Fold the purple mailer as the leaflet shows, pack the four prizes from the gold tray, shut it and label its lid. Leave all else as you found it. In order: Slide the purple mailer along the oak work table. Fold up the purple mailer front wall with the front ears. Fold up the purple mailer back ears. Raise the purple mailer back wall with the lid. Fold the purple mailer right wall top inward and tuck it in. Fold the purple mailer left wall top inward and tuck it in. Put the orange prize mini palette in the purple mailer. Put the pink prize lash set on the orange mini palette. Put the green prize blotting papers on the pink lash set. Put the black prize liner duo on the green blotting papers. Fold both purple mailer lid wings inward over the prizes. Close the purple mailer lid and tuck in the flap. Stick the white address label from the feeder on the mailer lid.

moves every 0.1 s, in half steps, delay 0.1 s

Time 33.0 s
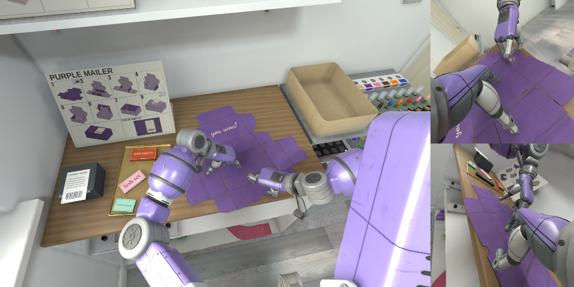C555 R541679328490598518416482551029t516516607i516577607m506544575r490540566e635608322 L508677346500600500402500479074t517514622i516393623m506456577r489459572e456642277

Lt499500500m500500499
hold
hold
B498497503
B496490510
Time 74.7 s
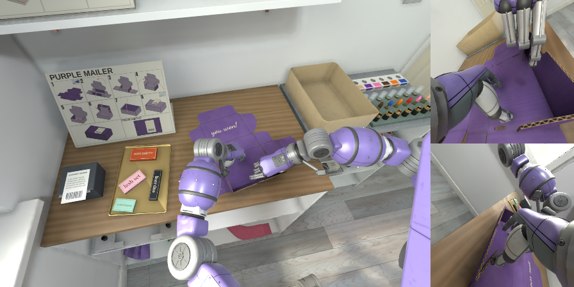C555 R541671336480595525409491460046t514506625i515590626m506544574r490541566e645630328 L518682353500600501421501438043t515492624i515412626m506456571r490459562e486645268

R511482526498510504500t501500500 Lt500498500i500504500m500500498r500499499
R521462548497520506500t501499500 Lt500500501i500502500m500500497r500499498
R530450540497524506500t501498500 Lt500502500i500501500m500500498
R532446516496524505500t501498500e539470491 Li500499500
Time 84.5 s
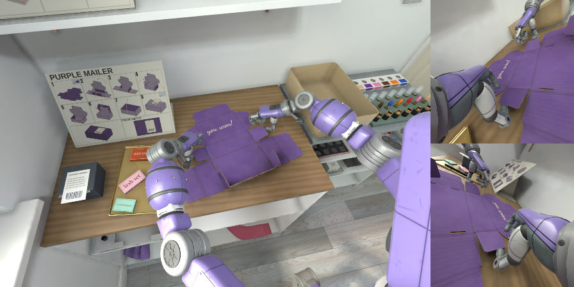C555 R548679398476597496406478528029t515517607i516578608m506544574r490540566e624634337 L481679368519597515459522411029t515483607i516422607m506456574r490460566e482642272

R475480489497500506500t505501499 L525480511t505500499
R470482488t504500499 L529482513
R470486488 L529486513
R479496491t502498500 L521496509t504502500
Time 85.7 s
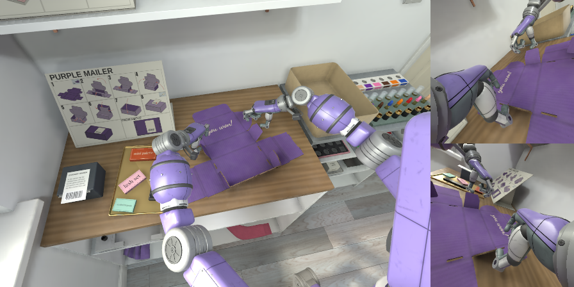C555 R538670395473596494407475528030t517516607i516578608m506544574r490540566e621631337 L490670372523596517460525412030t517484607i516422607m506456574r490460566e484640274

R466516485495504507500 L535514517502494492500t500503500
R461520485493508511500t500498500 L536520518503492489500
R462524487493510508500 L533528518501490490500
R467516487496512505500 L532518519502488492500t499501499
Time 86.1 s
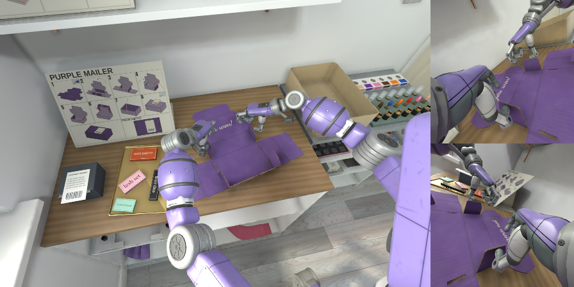C555 R530672391467594491410472533031t517514607i516578608m506544574r490540566e619634337 L497672376528594518465528410032t517486607i516422607m506456574r490460566e486644275

R471520487497514502500 L530520515499486494500t499500499
R473524490496514500500t500500499 L527524514498486497500
R478530494496514498500t500501499 L519528512496486500500t500499499e503508498
R484530496498512497500 L512532509495488503500
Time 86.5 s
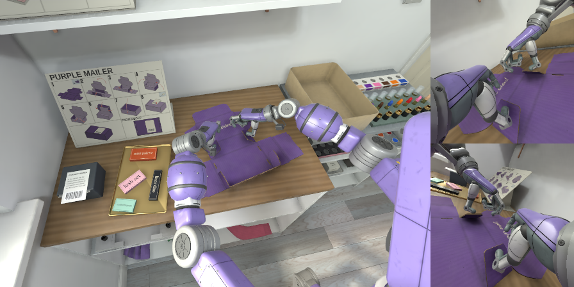C555 R524677389466594491414472542031t516515607i516578608m506544574r490540566e617636336 L503677379529594520475528407031t516486607i516422607m506456574r490460566e488646275

R491528496500510496500t499501499 L507528505497490502500t500499499
R495526499499506498500 L506526503
L501516502500496500500
R498506501
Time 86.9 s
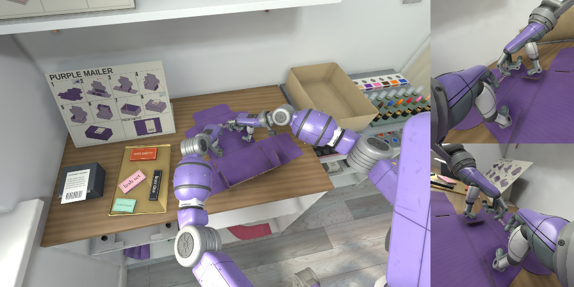C555 R522682388467594492416475548029t516516607i516578608m506544574r490540566e616637336 L505682381527594520481525405029t516484607i516422607m506456574r490460566e489648275

L500500500
Rt500499500
R503498501 L499498498500502500500t499501500
R512480505502494499500 L490480494501506502500
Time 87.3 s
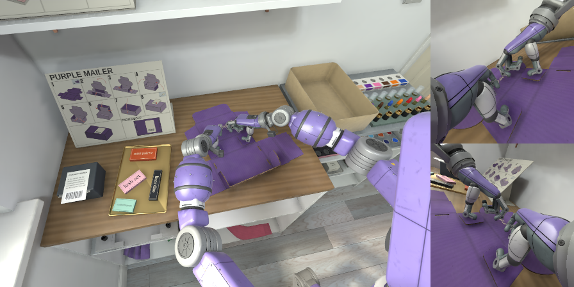C555 R522682388467594492416475548029t516516607i516578608m506544574r490540566e616637336 L505682381527594520481525405029t516484607i516422607m506456574r490460566e489648275

R524458509504488500500 L477460488502512503500
R539442512508482498500 L465440479503518505500
R554438513509478495500e528464509 L456438468502522508500
R568450509508480491500 L449450456500522512500t501500500
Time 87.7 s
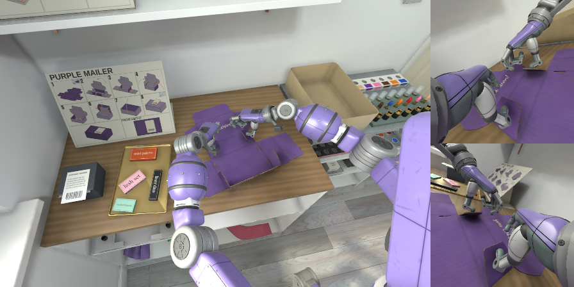C555 R529673390469595493411474538030t516516607i516578608m506544574r490540566e621632337 L499673377525595519471526408030t515484607i516422607m506456574r490460566e485643274

R580466507507484489500 L442468444496516514500
R586486501506490487500 L442486436495508515500
R589496497506496487500 L445496433494504513500
R588506493506500487500 L447504429494502513500
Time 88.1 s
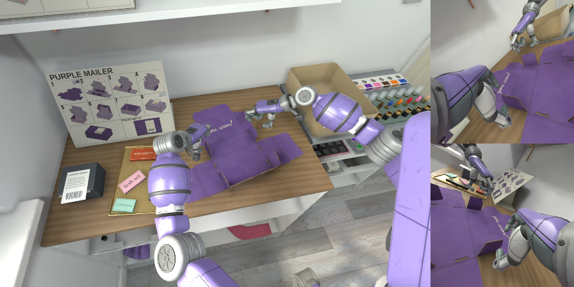C555 R547667392478598497406480527030t516516607i516578608m506544574r490540566e635629337 L486667364517598514459520411030t516484607i516422607m506456574r490460566e476641264

R586512489505500488500e574488487 L449510428494500510500
R582524482503500489500e572494481 L457524426494500510500e461506430
R575536475502500492500 L468538426495500507500
R572546469502500492500 L476546426497500506500
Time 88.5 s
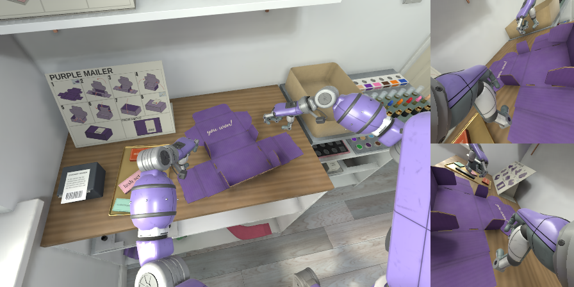C555 R565671389486599501405487527030t516516607i516578608m506544574r490540566e651628333 L476671348508599511458513410030t516484607i516422607m506456574r490460566e468643249

R570548469501500495500 L479548429496500505500
R560544472501500495500 L482544437496500505500
R550536478501500495500 L483536447498500504500
R528520488 L490520471
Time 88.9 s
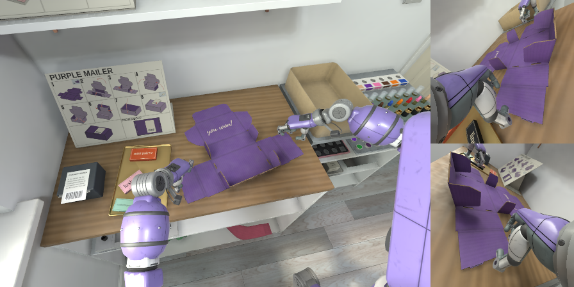C555 R579680383490599502404490527030t516516607i516578608m506544574r490540566e661630328 L472680334505600509457510410030t516484607i516422607m506456574r490460566e465645238

R511508496
hold
hold
R500510500 L502512499
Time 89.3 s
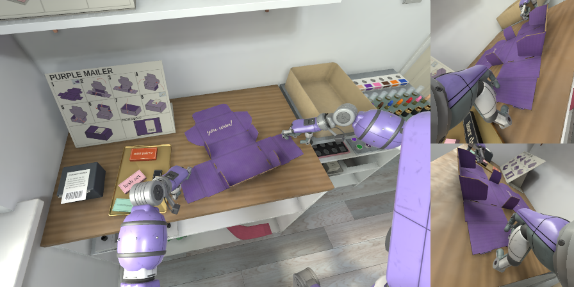C555 R582682382492600502404491527030t516516607i516578608m506544574r490540566e664630326 L471682331504600508457509410030t516484607i516422607m506456574r490460566e464646234

R502522499 L503522501
R500524500 L503522501
R500516500 L501514502
R497506499 L501508502
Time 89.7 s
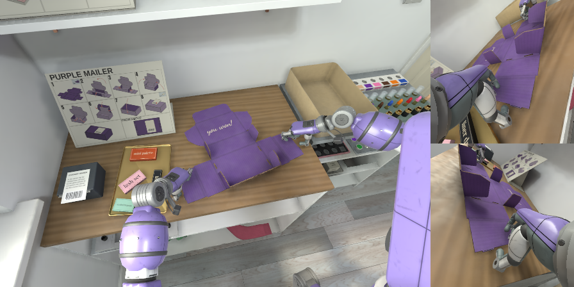C555 R582686382492600502404491527030t516516607i516578608m506544574r490540566e663632326 L471686331504600508457509410030t516484607i516422607m506456574r490460566e465647234

R497502499 L503504501
R495502499 L505502501
R494500497 L506500503
R490500494 L509500504
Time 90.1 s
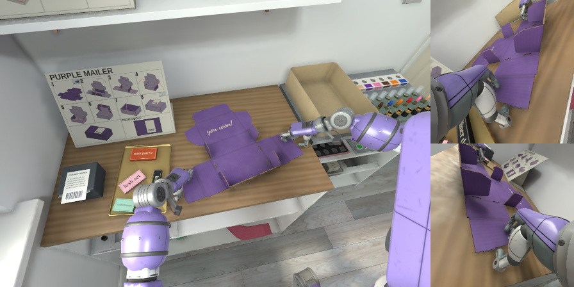C555 R582687381492600502404491527030t516516607i516578608m506544574r490540566e663632326 L472686331504600508457509410030t516484607i516422607m506456574r490460566e465647234

R490500494 L510500506
R494500497 Lt500499500
R495500499 L506500503
Rt502501500 L505500501500500500500
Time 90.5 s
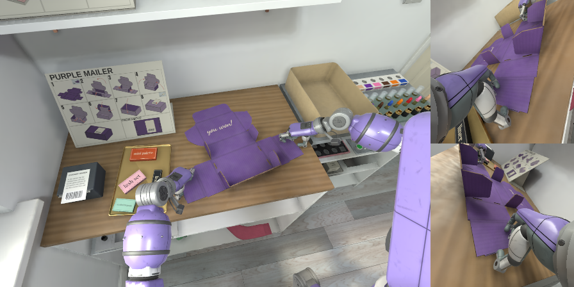C555 R581686381492600503404491527031t514515607i516578608m506544574r490540566e663632326 L473686332504600508457509410031t515485607i516422607m506456574r490460566e465648235

Lt502498499
Rt503502500 Lt503498499
R497498499
Rt504503499 L504498502t504498499
R496496498 L504494502
R495494499498500504500t504503498 L504492502501500497500
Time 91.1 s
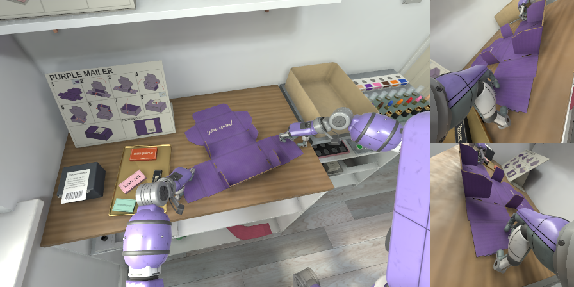C555 R581686381492600503404492527030t514515608i516578608m506544574r490540566e663632326 L473686332504600508457509410030t514484607i516422607m506456574r490460566e465647235

R495490499496500509500 L505490501504500491500t504498498
R494486497494500513500 L506488503506500487500
R493482495493500516500t504502498 L506484503507500484500t505498498
R490480494491500517500 L509478504508498482500
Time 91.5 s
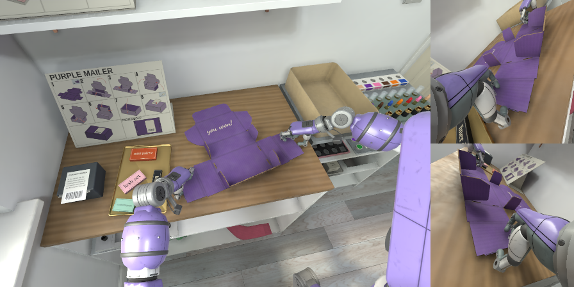C555 R581684381485599499405486527030t514516607i516578608m506544574r490540566e664633325 L473684332510599511457514411030t514484607i516422607m506456574r490460566e465648234

R488476495491502517500t506502498e505496497 L512476505508498482500t505498498
R484474493493502516500 L516474507505500485500t506498498
R481472490495500512500t506502498 L519472510504500491500
R477472488 L523470512503500494500
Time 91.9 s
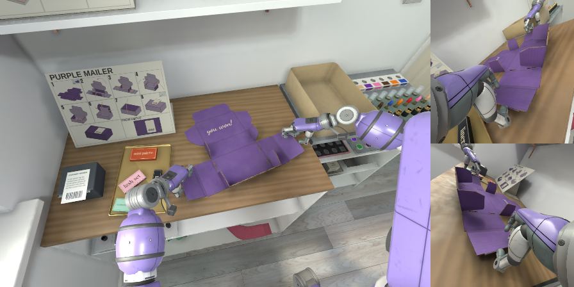C555 R579678380475597495407477528029t515517607i516578608m506544574r490540566e665632325 L474678332520597515459522411029t515484607i516422607m506456574r490460566e465648234

R471470487501500497500 L529470513500500500500
R470472488502502492500 L530472512497498506500
R481484490 L520484507497498506500
Rt502498500 L508496502t502502500
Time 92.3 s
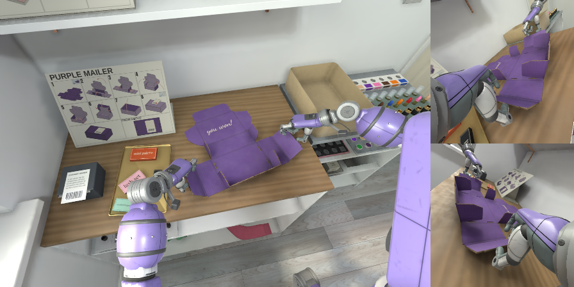C555 R575672378477597495406479528027t519519606i516578608m506544574r490540566e663630326 L478672334519597515459522411027t518481606i516422607m506456574r490460566e465646236

R500498500502500499500t497497501 Lt497502501
Rt496497501 Lt496502501
Lt496502501
R502502499 L502494503t498503502i500498502
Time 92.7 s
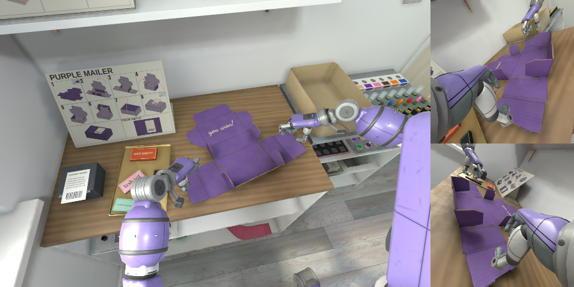C555 R574671378478597496406480528029t517516607i516578608m506544574r490540566e663629326 L479671335518597514459521411029t517483607i516422607m506456574r490460566e465646236

R512504497506500499500t499500500 L517470518500502500500t498508510i499493511e499484522
R525504495512498497500 L538446533499504503500t499510514i499491517
R532506495515498498500 L559448542497512506500t500510514
R530506496515498498500 L573464541494520510500t502506508
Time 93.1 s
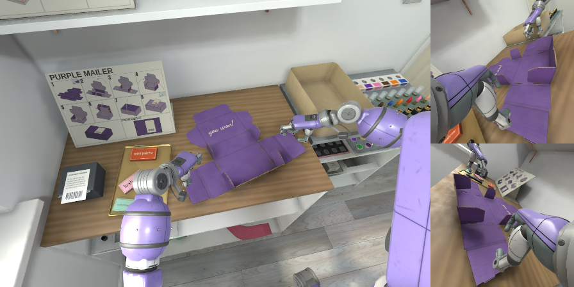C555 R578672377479598502406479526029t516516607i516578608m506544574r490540566e668629324 L485664339517598514457520412043t515492619i515413622m506456574r490460566e466642244

R530508496515498498500 L581476541494524513500i500497502
R529508495515498498500 L583484540493526516500i500497501
R526514497512498497500 L586488540493528516500t500501500
R521522500508500498500 L584494537492528514500t499501500
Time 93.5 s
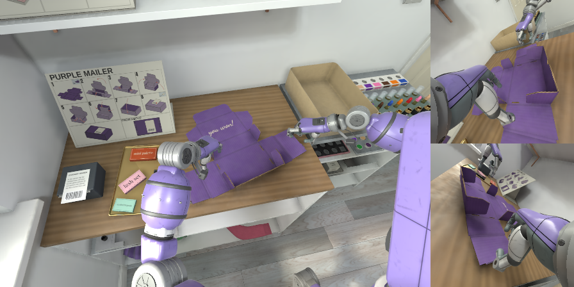C555 R584674377480597513405478522029t516516607i516578608m506544574r490540566e673628319 L502659348509599506440510421048t517496624i515409625m506456574r490460566e473639262

R515526503504500500500 L577518534494524513500t498501500
R511528503 L563546528495520512500
R505518501 L535570517497512506500
L512582505e510532497
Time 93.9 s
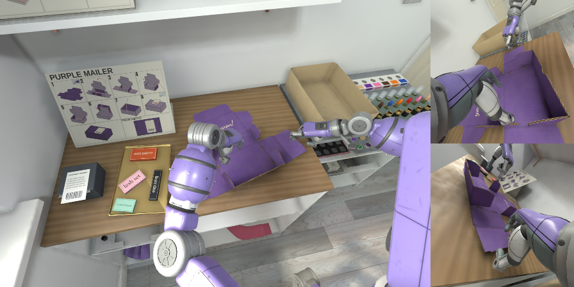C555 R587679377480597516405477521029t516516607i516578608m506544574r490540566e674629318 L517665355500600500427500432049t515497624i515409626m506456574r490460566e481640272

L502580499e502532487
L499562498
L498544501
L498534501
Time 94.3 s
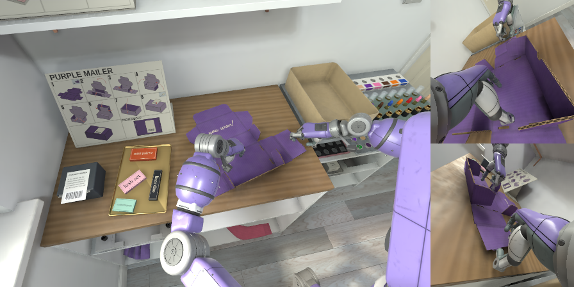C555 R587679377480597516405477521029t516516607i516578608m506544574r490540566e674629318 L517681355500600500426500432049t515497624i515409626m506456574r490460566e482645270

L500518500
hold
hold
hold
hold
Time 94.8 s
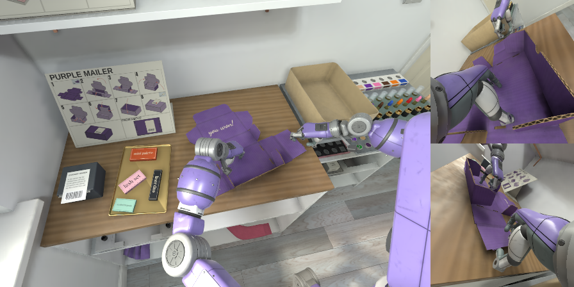C555 R587679377480597516405477521029t516516607i516578608m506544574r490540566e674629318 L517682355500600501426501432049t515498624i515410626m506456574r490460566e482646270

R498520501499500503500
R498536501497498506500 Lt500499501i501499500
R495530499497498506500
R492512498498500504500e498500501
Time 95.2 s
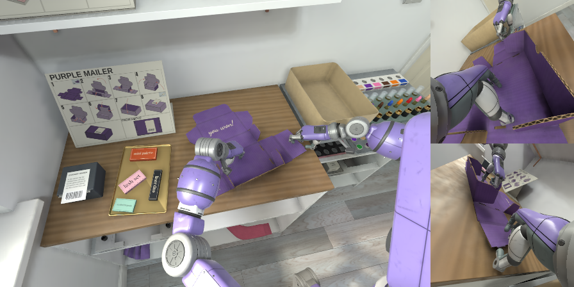C555 R587684377477596514406474521029t516516607i516578608m506544574r490540566e674632318 L517682355500600501426500432049t515498625i515410626m506456574r490460566e482646270

R488502495498500504500
R488498495498498504500 Lt500497500i500503500
R491494496497498506500 Lt500492500i500509500m500500498r500500498
R495488499497498506500 Lt500485500i501516500m500500497r500500497
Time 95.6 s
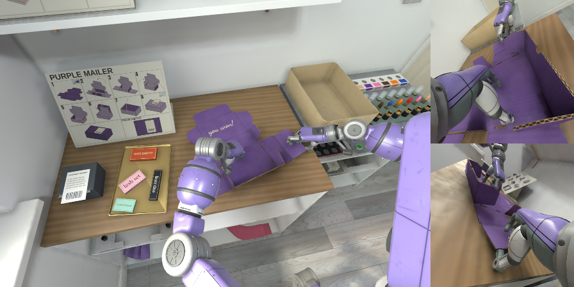C555 R584684376474596512406472520029t516516607i516578608m506544574r490540566e673632318 L517682355500600500426500432049t515497625i515410625m506456574r490460566e483646270

R495480499497498506500 Li501515500m500500497
R489470497496498509500 Lt501488500i501510500m500500497r500500497
R485462495494498510500 L499516498t500494500i500502500m500500497r500500497
R483456491494498513500 Lt500498500i500498500m500500497
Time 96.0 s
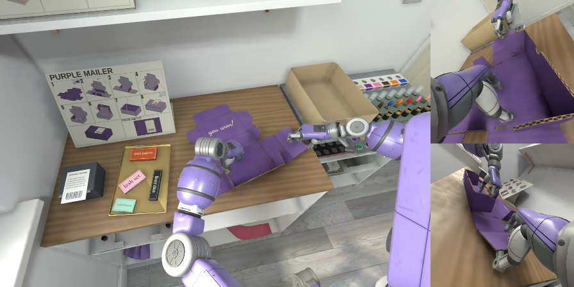C555 R582678375468594509408466520029t516516607i516578608m506544574r490540566e674632318 L517682355500600501426500432040t515492625i515419625m506456570r490460562e483646270

R479448491492498514500 Lt500499500i500496500m500500497r500499497
R472446491489498513500 Lt500501500i500495500
R461446493488498512500 Lt500502500i500494500m500499500r500499500
R454450497487498505500e475488524 Lm500500502r500500502
